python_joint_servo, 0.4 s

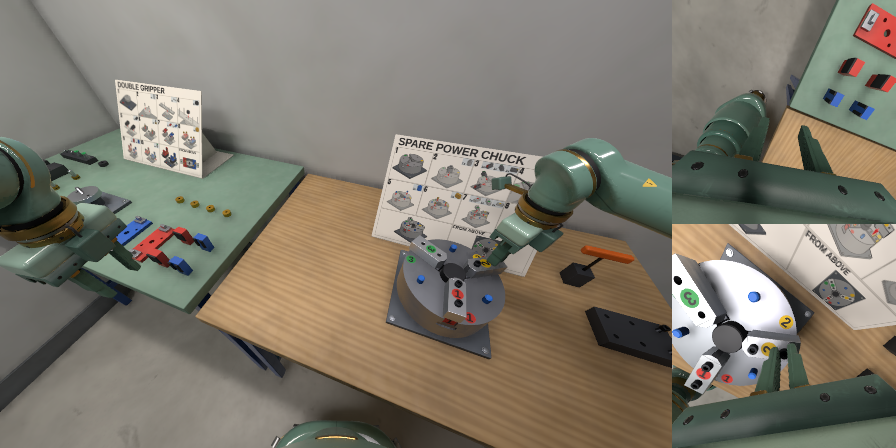R joints 80 68 -73 114 -132 113 -23, 432 -336 148, -1 2 -100, 51 -86 -2, 11. L joints 107 86 -94 129 132 -114 -19, 348 376 196, -1 0 -100, 99 -17 -1, 42. Torso joints 321. Base. Camera 153 1 538, 69 1 -72, 1 -100 0
right.servo_j([1.398, 1.186, -1.281, 1.982, -2.305, 1.970, -0.399])
right.gripper.move(0.011)
left.servo_j([1.865, 1.501, -1.647, 2.249, 2.299, -1.998, -0.329])
left.gripper.move(0.042)
torso.move(0.321)
base.move(0.000, 0.000, 0.000)

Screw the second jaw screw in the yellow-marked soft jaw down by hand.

right.servo_j([1.284, 1.172, -1.144, 1.994, -2.384, 2.039, 0.536])
right.gripper.move(0.000)
left.servo_j([1.865, 1.502, -1.647, 2.249, 2.298, -1.997, -0.330])
